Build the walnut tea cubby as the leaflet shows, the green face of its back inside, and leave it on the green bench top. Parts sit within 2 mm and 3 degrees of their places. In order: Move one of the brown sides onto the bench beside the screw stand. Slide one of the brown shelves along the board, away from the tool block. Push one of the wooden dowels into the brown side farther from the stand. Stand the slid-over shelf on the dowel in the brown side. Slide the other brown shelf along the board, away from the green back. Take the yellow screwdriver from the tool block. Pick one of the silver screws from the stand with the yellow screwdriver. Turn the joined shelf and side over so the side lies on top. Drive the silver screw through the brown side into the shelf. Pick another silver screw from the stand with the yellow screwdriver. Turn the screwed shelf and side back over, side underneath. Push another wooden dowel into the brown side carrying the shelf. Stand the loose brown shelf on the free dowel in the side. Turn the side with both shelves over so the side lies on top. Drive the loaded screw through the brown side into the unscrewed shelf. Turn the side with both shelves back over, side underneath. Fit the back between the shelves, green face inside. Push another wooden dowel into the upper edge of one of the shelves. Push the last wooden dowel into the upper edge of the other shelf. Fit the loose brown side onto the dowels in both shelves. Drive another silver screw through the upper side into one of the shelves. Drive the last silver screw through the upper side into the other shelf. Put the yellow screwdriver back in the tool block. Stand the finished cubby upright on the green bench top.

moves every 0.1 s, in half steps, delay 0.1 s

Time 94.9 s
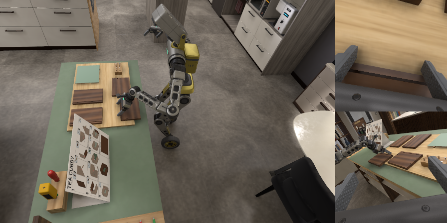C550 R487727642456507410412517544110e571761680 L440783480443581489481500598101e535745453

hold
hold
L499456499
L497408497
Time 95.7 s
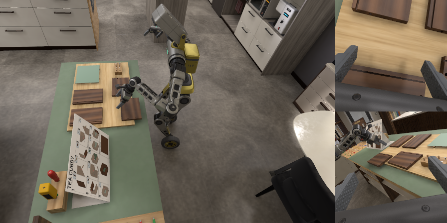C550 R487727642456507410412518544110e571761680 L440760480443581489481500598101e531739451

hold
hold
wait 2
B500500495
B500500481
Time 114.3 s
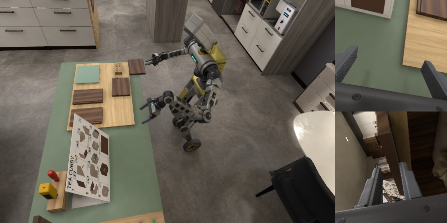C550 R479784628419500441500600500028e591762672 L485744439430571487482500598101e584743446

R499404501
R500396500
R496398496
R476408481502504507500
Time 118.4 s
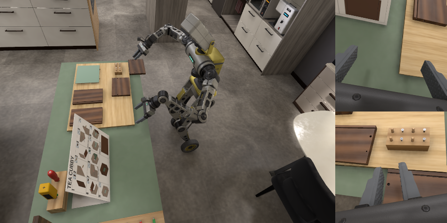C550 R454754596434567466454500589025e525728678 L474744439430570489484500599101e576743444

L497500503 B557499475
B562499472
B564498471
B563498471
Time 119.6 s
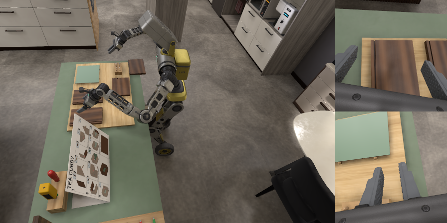C550 R402754610429567479472500596025e486728677 L391744452429571502504500600101e490743437

hold
hold
hold
hold
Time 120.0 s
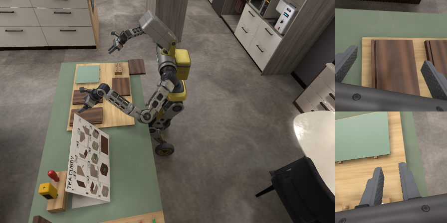C550 R403754610429567479472500596025e487728676 L392744452429571502504500600101e491743437

L468526503500494494500
L434552504501486490500
L418564507501484487500
L420562505499484489500
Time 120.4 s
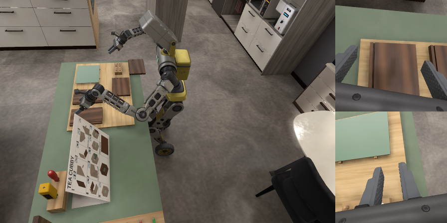C550 R402754610429567479472500596025e487728676 L383751452433574498497499600101e485743441

L422562505501484490500
L425564505501484490500
L431562505501486490500
L436560504500488492500
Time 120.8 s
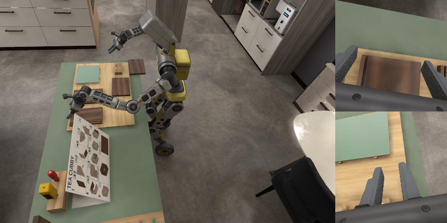C550 R402754610429567479472500596025e487728676 L366765453440580492486499599101e470741454

L456542503498490493500
L482518502
hold
hold
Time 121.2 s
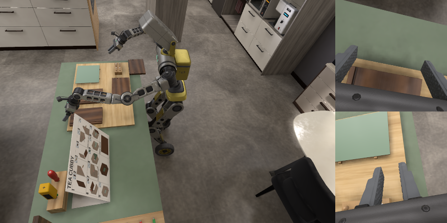C550 R402754610429567479472500596025e487728676 L359772454444582489480500598101e461736466

L500506500
L500528500
L500550500
L501554501
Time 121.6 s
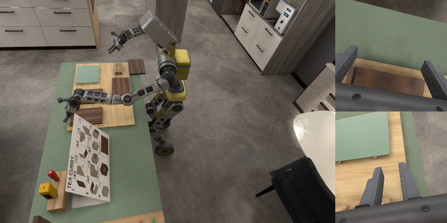C550 R403754610429567479472500596025e487728676 L359776453444582488480500598101e461737466

L501542501
L504524501
L511508502
L524500503
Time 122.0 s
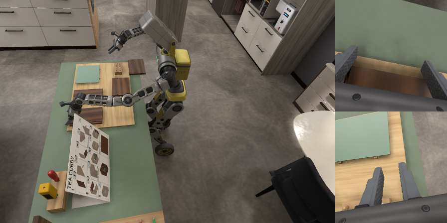C550 R402754610429567479472500596025e487728676 L359783454444582489480500598101e462740467

L536500505
L554502509
L567502513e562548453
L574502514
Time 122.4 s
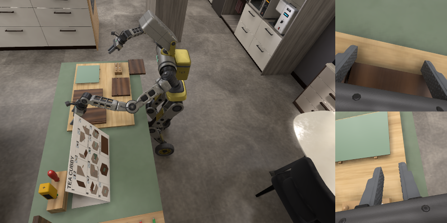C550 R402754610429567479472500596025e487728676 L369783456443582488480500598101e469747459

L574504514
L574508519
L572506525501502499500
L568504529501504499500
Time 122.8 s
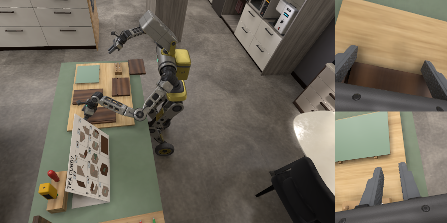C550 R402754610429567479472500596025e487728676 L386783460443581488481501598100e485755448

L567506534501508499500
L565506538501512499500
L564506542501518499500
L566508544501524496500
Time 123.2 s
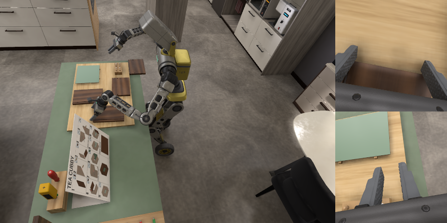C550 R402754610429567479472500596025e487728676 L398783467442581492487500599100e493757444

L566508544501526496500
L567508539500526497500
L568506535500526497500
L571506532500526497500
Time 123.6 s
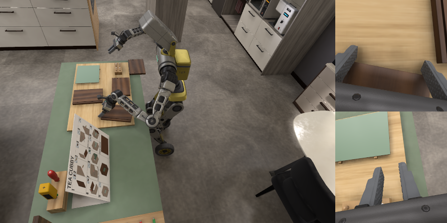C550 R402754610429567479472500596025e487728676 L413783476442581503505500600100e503756438

L571506529500526497500
L566504525499524499500
L562502521500522500500
L550504516501518499500
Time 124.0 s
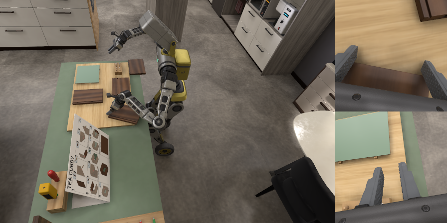C550 R402754610429567479472500596025e487728676 L429783483444581514525500597101e516748431

L536502511501512499500
L519502506499506499500
hold
hold
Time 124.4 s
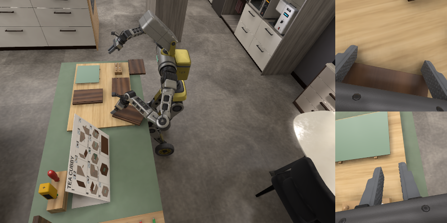C550 R403754610429567479472500596025e487728676 L434783484445582517531501595100e520745429

hold
L506502497
L510502495
hold
hold
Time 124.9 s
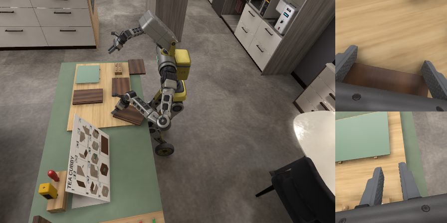C550 R403754610429567479472500596025e487728676 L435783484445582517531500595101e521744428

hold
L499478499
L494452500501502501500
L480430504506508505500
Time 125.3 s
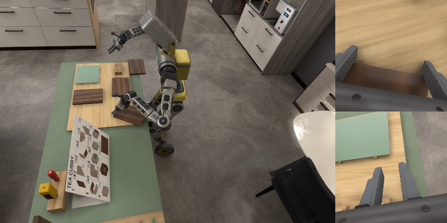C550 R402754610429567479472500596025e487728676 L435782484446582517531500595101e520743428

L469424507512514511500
L459432509515518516500
L457442509518522519500
L455448511518524519500
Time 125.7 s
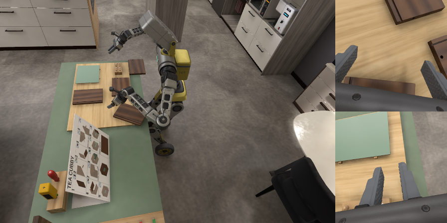C550 R403754610429567479472500596025e487728676 L428766485441575531542495591101e518740427

L455450511518524519500
L458450510519524520500
L458448510519524520500
L458450510518524519500
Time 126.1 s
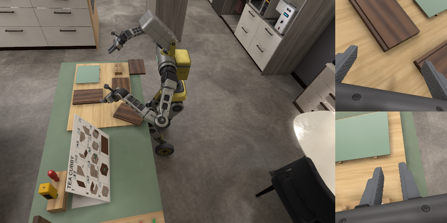C550 R402754610429567479472500596025e487728676 L419754487439560551558490581101e513744429

L459450509518524519500
L459448509518522519500
L459448509518522519500
L461448510517524520500
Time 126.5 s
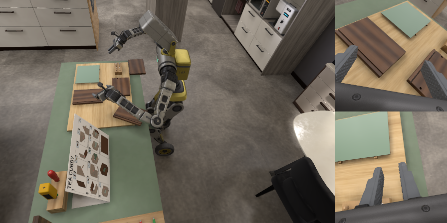C550 R403754610429567479472500596025e487728676 L410743489442543569573490568101e504749434

L462450509517524520500
L461448507518524519500
L462448506518522519500
L464448507518522519500
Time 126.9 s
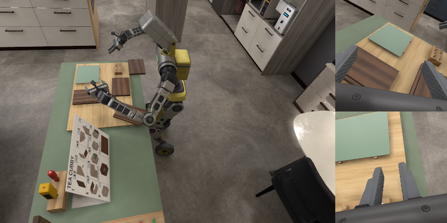C550 R403754610429567479472500596025e487728676 L401732491451525584585493552101e490752442

L464452507518522519500
L469460507515518516500
L478470504512514511500
L489482501506508505500
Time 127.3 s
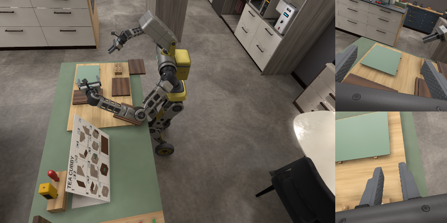C550 R402754610429567479472500596025e487728676 L395723492461510592592499539101e480750448

hold
hold
hold
hold
hold
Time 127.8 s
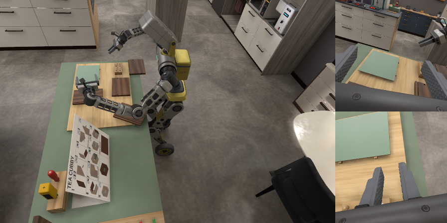C550 R402754610429567479472500596025e487728676 L394721492465507593593500536101e477748450

hold
L501502499
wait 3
B496500502
B487500506
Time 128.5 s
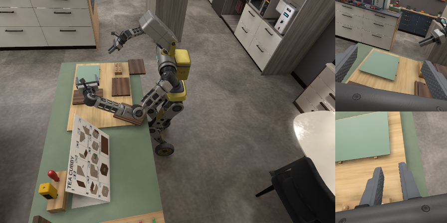C550 R402754610429567479472500596025e487728676 L394721492464507593593500536101e478748450

B475500512
L503496500 B463499518
B452499523
R501498499 L503498500 B444499526
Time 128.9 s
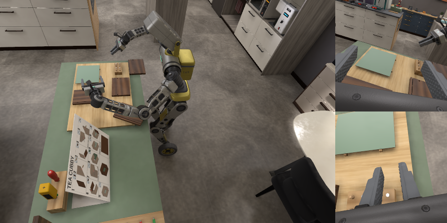C550 R412754606430567476468500595025e495728676 L408721488461507592592500539101e498748449

B439499529
B437498530
L500500500 B439498529
B443498527
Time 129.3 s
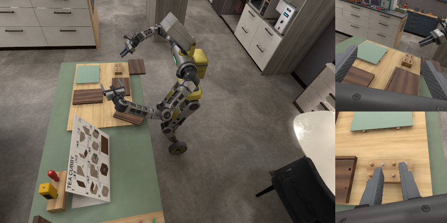C550 R432754599432567471461500592025e507728676 L437721482454507588589500546101e525748450

B450499524
B460499520
B472500514
R497504503 L496504502 B484500507
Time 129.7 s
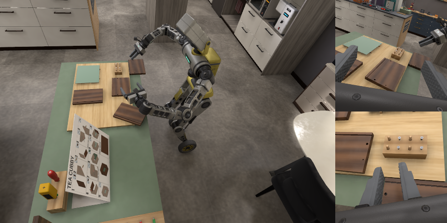C550 R451753595434567466454500589025e520728677 L465720478447507585585500553101e555748453

hold
hold
hold
hold
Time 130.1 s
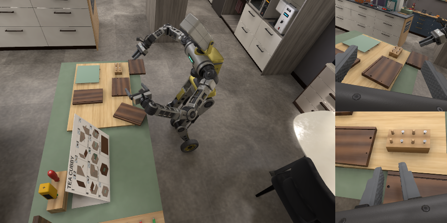C550 R454754595434567465453500588025e523728678 L469721478446507584584500554101e560748454

R501498499
hold
hold
hold
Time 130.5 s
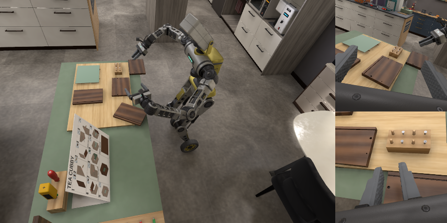C550 R454754595434567465453500588025e523728677 L469721478446507584584500554101e560748454

R461506481501504499500
R422512461503508494500
R404518451503510494500
R409524455504510496500
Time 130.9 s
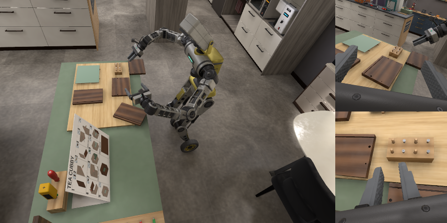C550 R443755589435569468456501590025e515733670 L469721478446507584584500554101e560748454

R428548466503508497500
R448570477
R473552489
R490520496
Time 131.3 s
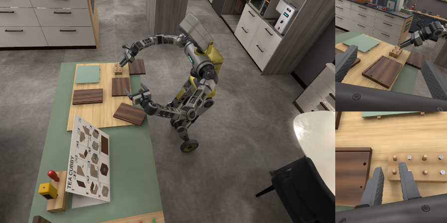C550 R429767582435571472460500592025e506741656 L469721478446507584584500554101e560748454

hold
hold
R491518498
R483534492
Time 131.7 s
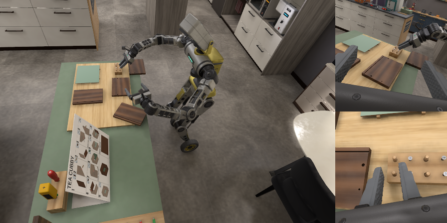C550 R428768582435571472461500592025e505742655 L470721478446507584584500554101e560748454

R487534494
R496524496
R500518500
R500516500
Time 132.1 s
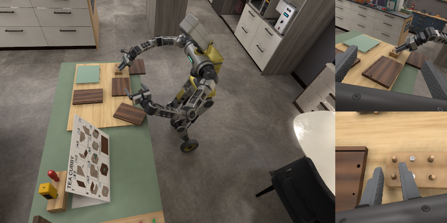C550 R427774581435571472460500592025e505744654 L470721478446507584584500554101e560748454

R500512500
hold
hold
R500498500500500500475
